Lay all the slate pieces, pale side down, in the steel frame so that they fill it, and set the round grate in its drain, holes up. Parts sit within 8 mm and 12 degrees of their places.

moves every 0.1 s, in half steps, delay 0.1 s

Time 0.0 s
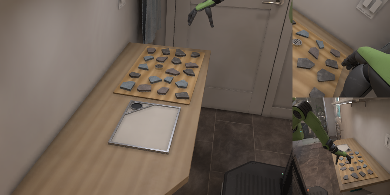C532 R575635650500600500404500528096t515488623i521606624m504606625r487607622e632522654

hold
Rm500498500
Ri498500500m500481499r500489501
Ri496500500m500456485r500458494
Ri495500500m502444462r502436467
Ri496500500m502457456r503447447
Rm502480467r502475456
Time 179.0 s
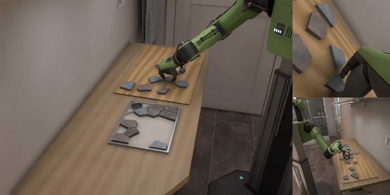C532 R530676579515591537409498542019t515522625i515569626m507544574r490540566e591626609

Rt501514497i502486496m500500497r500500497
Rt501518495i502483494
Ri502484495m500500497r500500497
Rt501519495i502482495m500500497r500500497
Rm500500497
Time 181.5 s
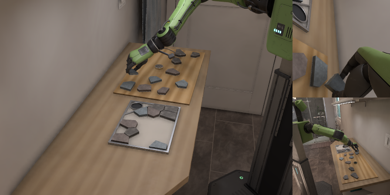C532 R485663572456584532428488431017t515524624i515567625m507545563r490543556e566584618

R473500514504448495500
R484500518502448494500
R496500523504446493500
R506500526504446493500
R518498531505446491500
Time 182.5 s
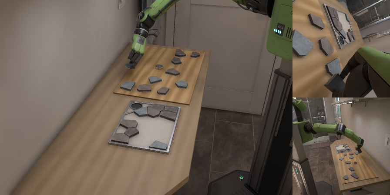C532 R488661588456589489521499402017t515524624i515567625m507545563r490543556e556571612

R544470550503448490500
R536468541502458491500
R522478524500474494500
R511490509500488497500
hold
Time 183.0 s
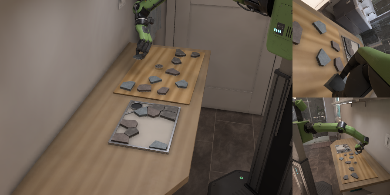C532 R496655597465591478550498413017t515524624i515567625m507545563r490543556e552569609

hold
hold
B500500504
B500500513
B500500527
R498498496 B500500540
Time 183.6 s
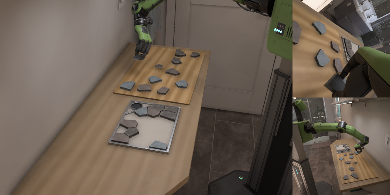C532 R495655594466591477552498415017t515524624i515567625m507545563r490543556e550569607

B500500552
B500500561
R500500497 B500500569
B500500575
B500500579
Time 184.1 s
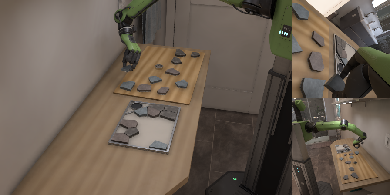C532 R482655560472591471569498427017t515524624i515567625m507545563r490543556e535569588

B500500581
R501498498 B500500581
B500500578
B500500574
B500500567
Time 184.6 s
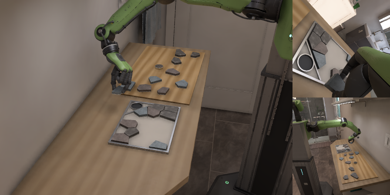C532 R477655512481591464587498450017t515524624i515567625m507545563r490543556e520569553

B500500558
B500500547
R500500503 B500500536
B500500524
R499500504
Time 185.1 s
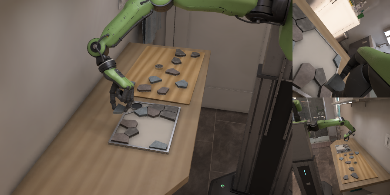C532 R481655482488591461594498466017t515524624i515567625m507545563r490543556e516569528

R499500504
hold
hold
hold
hold
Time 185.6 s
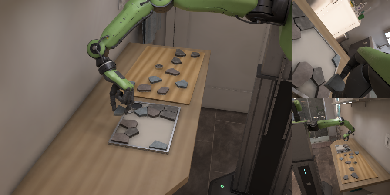C532 R481655481488591461594498467017t515524624i515567625m507545563r490543556e515569526

R498500506500502500500
R495500512
R495500509500502500500
hold
hold
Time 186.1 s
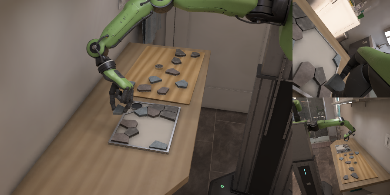C532 R480655483488591461594498466017t515524624i515567625m507545563r490543556e515569527

R501498498
hold
R500508500e500510500
R500524500e500526500
R500542500e500540500
R500552500e500546500
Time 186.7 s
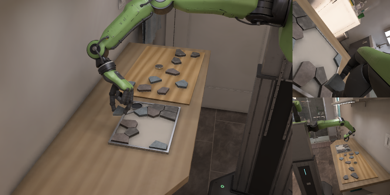C532 R480657483488591461594498466017t515524624i515567625m507545563r490543556e516571527

R500558500e500548503
R500554500e500548500
R498548499e500546500
R498538499e500544497
R498524499e500534497
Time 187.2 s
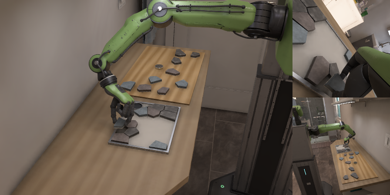C532 R480671483487591462594499465017t515524624i515567625m507545563r490543556e516584527

hold
hold
hold
hold
hold
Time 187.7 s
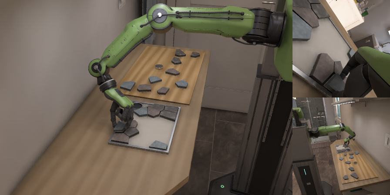C532 R480674483488591461594498466017t515524624i515567625m507545563r490543556e515588527

R504502498
R507500498500500497500
hold
R503500500t500514497i502486496
Rt500505499i501495499
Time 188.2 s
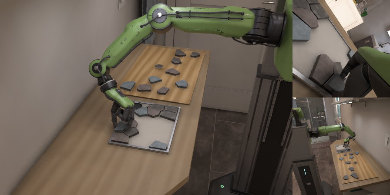C532 R481674482489592461594497466017t515524624i515567625m507545563r490543556e515588527

Rt500499500i500501500
Rt500498500i500502500
Rt500497500i500503500
Rt500496500i500504500
Ri500506500m500499505r500498504
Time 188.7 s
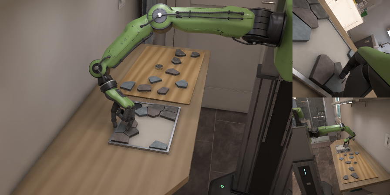C532 R481674482489592461594497466022t514521624i515570626m507545563r490543556e516588527

Rt500499500m500499506r500497506
Rm499500506r500497507
Rm499500506r500499506
Rm500500505r500500504
Rm500500502r500501503
